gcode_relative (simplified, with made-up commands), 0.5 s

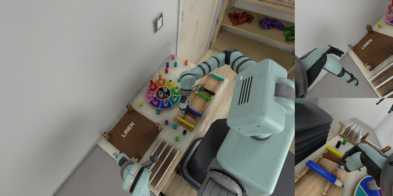R 342 -76 804, -31 1 -95, -2 100 2, 4, tips 13 28 104, 13 52 105, 6 37 57. L 397 329 1005, 0 0 -100, -100 0 0, 81, tips 13 10 103, 18 -89 104, 3 -90 105. Base. Camera 223 294 1684, 37 -32 -87, -80 -59 -12

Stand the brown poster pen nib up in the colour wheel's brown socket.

T1 G91 G1 X49.6 Y-6.5 Z30.7 A2.5 B-21.0 C2.5 S0.0
T1 M100 (middle) 0.0 0.1 -1.5
